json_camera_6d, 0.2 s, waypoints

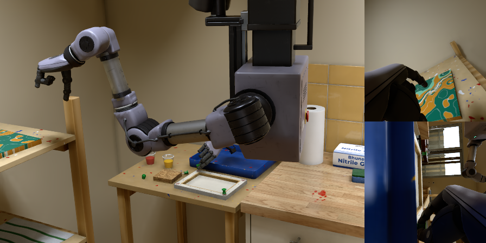R 73 189 2145, -74 67 6, -2 6 -100, 0, tips 16 37 124, 21 56 126, 5 45 64, -12 43 56, -28 40 51. L -389 -91 1474, -26 86 43, 92 36 -15, 59, tips 15 4 124, 25 -97 125, 5 -43 74, -11 -40 66, -27 -38 60. Base. Camera 837, -4 -96 -29
{"right": {"position": [0.073, 0.189, 2.145], "rotation": [0.672, 0.740, 0.035, -0.019, 0.064, -0.998], "gripper": 0.000, "thumb": [0.016, 0.037, 0.124], "index": [0.021, 0.056, 0.126], "middle": [0.005, 0.045, 0.064], "ring": [-0.012, 0.043, 0.056], "little": [-0.028, 0.040, 0.051]}, "left": {"position": [-0.389, -0.091, 1.474], "rotation": [0.284, -0.353, 0.892, 0.922, 0.357, -0.152], "gripper": 0.059, "thumb": [0.015, 0.004, 0.124], "index": [0.025, -0.097, 0.125], "middle": [0.005, -0.043, 0.074], "ring": [-0.011, -0.040, 0.066], "little": [-0.027, -0.038, 0.060]}, "base": [0.000, 0.000, 0.000]}

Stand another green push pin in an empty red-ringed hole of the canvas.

{"right": {"position": [0.074, 0.197, 2.147], "rotation": [0.684, 0.728, 0.031, -0.023, 0.065, -0.998], "gripper": 0.000, "thumb": [0.018, 0.047, 0.121], "index": [0.020, 0.045, 0.122], "middle": [0.005, 0.045, 0.063], "ring": [-0.012, 0.043, 0.056], "little": [-0.027, 0.040, 0.051]}, "left": {"position": [-0.388, -0.091, 1.474], "rotation": [0.284, -0.353, 0.892, 0.922, 0.357, -0.152], "gripper": 0.059, "thumb": [0.015, 0.005, 0.125], "index": [0.025, -0.097, 0.125], "middle": [0.005, -0.043, 0.074], "ring": [-0.011, -0.040, 0.066], "little": [-0.027, -0.038, 0.060]}, "base": [0.000, 0.000, 0.000]}
